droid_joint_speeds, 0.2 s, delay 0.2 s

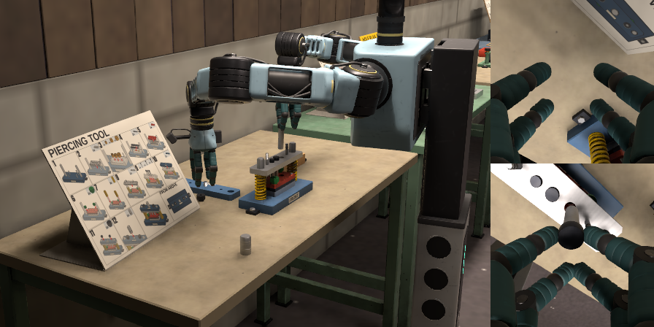R joints 88 42 -79 129 -86 99 -33, 342 -97 215, 2 0 -100, 51 -86 1, 17, tips 19 -18 131, 19 16 131, -19 7 131, -19 -4 131. L joints 102 39 -113 99 -83 74 2, 483 162 120, 0 0 -100, 58 -82 -1, 34, tips 18 25 131, 19 -25 131, -19 -25 131, -19 25 131. Torso joints 740. Base. Camera -237 1608 665, 37 -88 -30, -92 -38 -1

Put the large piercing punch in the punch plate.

[0.00, -0.01, 0.00, -0.01, 0.00, 0.00, 0.01, 0.98, 0.000, 0.000, 0.000, 0.000, 0.000, 0.000, 0.000, 0.000, 0.000, 0.000, 0.000, 0.000, 0.00, 0.00, 0.00, 0.00, 0.00, 0.00, 0.00, 0.69, 0.000, 0.000, 0.000, 0.000, 0.000, 0.000, 0.000, 0.000, 0.000, 0.000, 0.000, 0.000, 0.000, 0.000, 0.000, 0.00]
